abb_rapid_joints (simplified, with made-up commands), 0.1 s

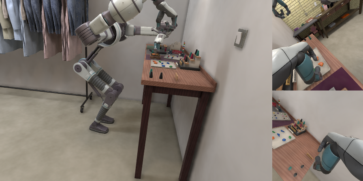R joints -26 95 101 94 104 -91 -11, 613 -583 1170, 1 0 -100, 91 42 1, 8, tips 24 37 133, 26 78 135, 9 54 92. L joints 126 28 -78 119 97 -63 2, 535 -152 952, -4 -2 -100, 0 100 -2, 14, tips 24 -34 133, 26 -83 135, 8 -54 93. Torso joints 271. Camera 673 -1746 1270, -16 91 -39, 97 21 9
T_ROB_R: MoveAbsJ [-26.5,95.1,101.1,94.0,104.2,-90.9,-10.7], v10, fine, tool0;
T_ROB_R: g_MoveTo 8.3;
T_ROB_R: Set_thumb [24.4,37.5,133.3];
T_ROB_R: Set_index [26.2,78.5,134.9];
T_ROB_R: Set_middle [8.8,53.9,92.4];
T_ROB_L: MoveAbsJ [126.2,27.7,-77.5,118.8,96.6,-62.6,2.1], v10, fine, tool0;
T_ROB_L: g_MoveTo 14.0;
T_ROB_L: Set_thumb [23.8,-34.2,132.8];
T_ROB_L: Set_index [25.5,-83.2,135.4];
T_ROB_L: Set_middle [8.3,-54.1,92.6];
Set_torso [271.1];

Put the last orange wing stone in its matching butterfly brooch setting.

T_ROB_R: MoveAbsJ [-26.5,95.1,101.1,94.1,104.3,-90.9,-10.6], v10, fine, tool0;
T_ROB_R: g_MoveTo 8.9;
T_ROB_R: Set_thumb [24.3,36.8,134.0];
T_ROB_R: Set_index [26.1,78.5,134.9];
T_ROB_R: Set_middle [8.8,54.0,92.5];
T_ROB_L: MoveAbsJ [122.7,24.3,-78.8,115.7,96.9,-61.8,-5.7], v300, fine, tool0;
T_ROB_L: g_MoveTo 13.9;
T_ROB_L: Set_thumb [23.8,-34.0,132.9];
T_ROB_L: Set_index [25.2,-83.2,135.3];
T_ROB_L: Set_middle [8.4,-54.7,92.5];
